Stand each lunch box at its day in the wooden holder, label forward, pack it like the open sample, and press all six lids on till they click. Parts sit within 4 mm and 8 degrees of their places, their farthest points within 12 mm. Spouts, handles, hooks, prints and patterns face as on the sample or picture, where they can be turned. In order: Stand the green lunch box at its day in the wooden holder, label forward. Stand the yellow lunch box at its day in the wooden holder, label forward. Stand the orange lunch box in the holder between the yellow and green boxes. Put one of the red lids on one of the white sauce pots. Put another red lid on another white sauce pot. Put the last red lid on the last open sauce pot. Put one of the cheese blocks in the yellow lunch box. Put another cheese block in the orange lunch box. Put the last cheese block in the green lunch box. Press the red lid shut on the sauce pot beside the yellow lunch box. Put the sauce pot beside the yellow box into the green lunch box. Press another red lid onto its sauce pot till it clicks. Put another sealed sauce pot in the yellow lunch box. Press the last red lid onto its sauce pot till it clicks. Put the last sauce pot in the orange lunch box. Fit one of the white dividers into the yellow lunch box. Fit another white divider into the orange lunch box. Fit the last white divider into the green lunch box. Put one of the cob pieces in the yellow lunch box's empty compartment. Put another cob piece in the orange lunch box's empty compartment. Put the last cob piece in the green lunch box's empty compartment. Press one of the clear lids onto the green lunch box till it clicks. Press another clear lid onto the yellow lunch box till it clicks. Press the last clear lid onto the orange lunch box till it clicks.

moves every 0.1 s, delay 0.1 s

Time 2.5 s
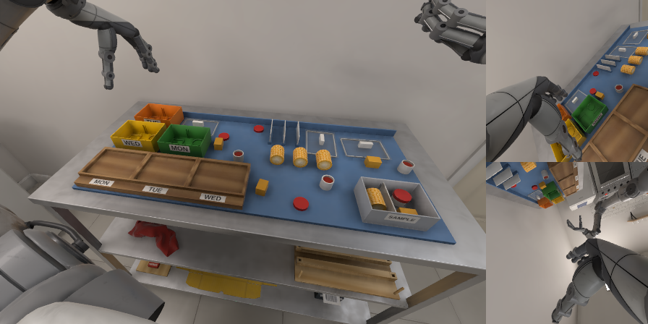C543 R593511354486459590402517493103t509490633i525612635m506613635r489613631e648553234 L435545376500600500452500412103t509510633i525388635m507387635r489387631e368551313 E528543

R567542488461518546500e508504455
R554549474462519539500e506499449
R539553464462519532500e503491451
R528554460462519528500e501486456
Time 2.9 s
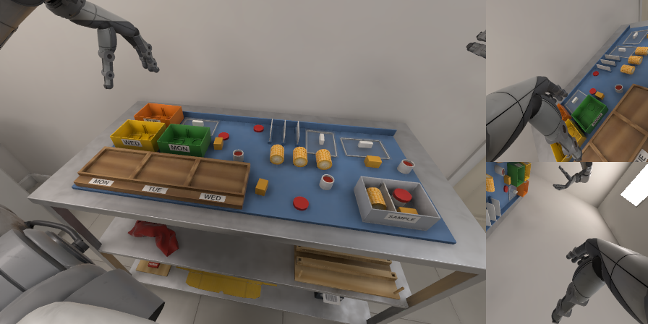C543 R620533348520518596413459526103t509490633i525612635m506613635r489613631e651554214 L435545375500600500452500412103t509510633i525388635m507387635r489387631e367551313 E528543

R523552462462519525500e499485468
R521544468465518523500e498485483
R519534473469518521500e499488493
R517525475472518520500e499488500
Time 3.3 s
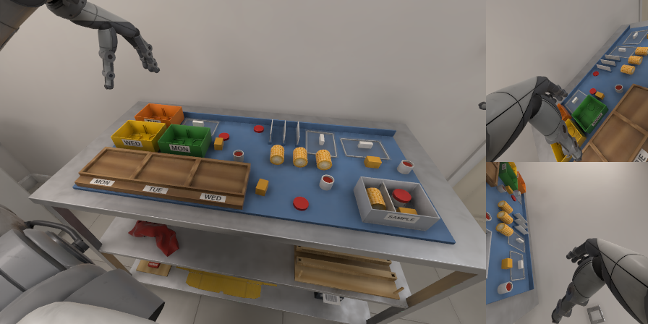C543 R631556333525572565443457570103t509490633i525612635m507613635r489613631e651549199 L435546376500600500452500412103t509510633i525388635m507387635r489387631e368551313 E528543

R513519475474516518500e500490501
R508514475477514515500e500491502
R504511475479513513500e500493504
R502509476481511511500e500495505
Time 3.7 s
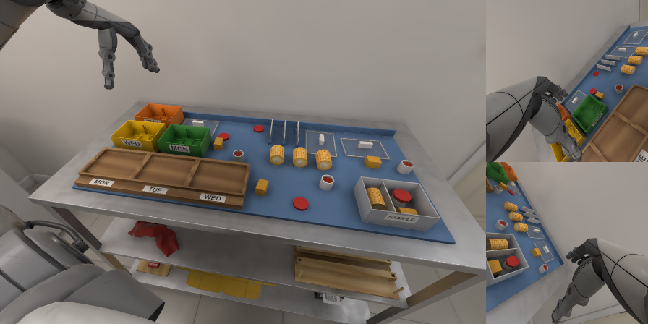C543 R635566321514595529471476593103t509490633i525612635m506613635r489613631e650544198 L435545376500600500452500412103t509510633i525388635m507387635r489387631e368551313 E528543

R500506478484509509500e500495503
R499504481487507508500e500496502
R499502484490505506500e500497502
R499501488493504504500e500498503
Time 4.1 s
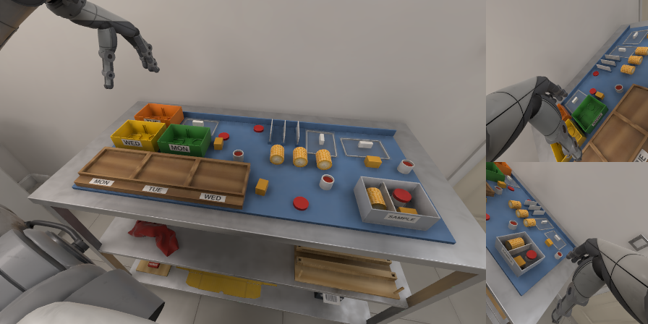C543 R635569311503600506485494599103t509490633i525612635m506613635r489613631e650541199 L435545376500600500452500412103t509510633i525388635m507387635r489387631e368551313 E528543

R499500492495503502500 L500499499
hold
hold
hold
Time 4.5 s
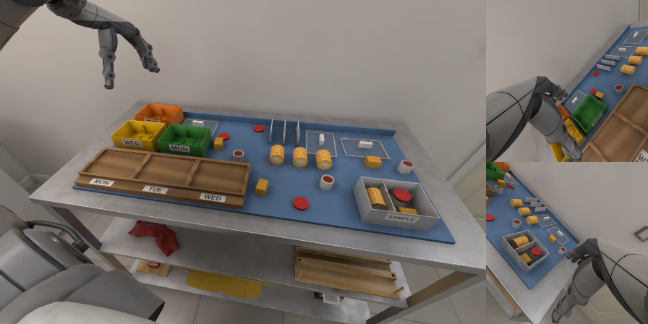C543 R634569308500600500489500599103t509490633i525612635m506613635r489613631e650541199 L435545376500600500452500412103t509510633i525388635m507387635r489387631e368551313 E528543

hold
hold
R500499498
hold
R500499498
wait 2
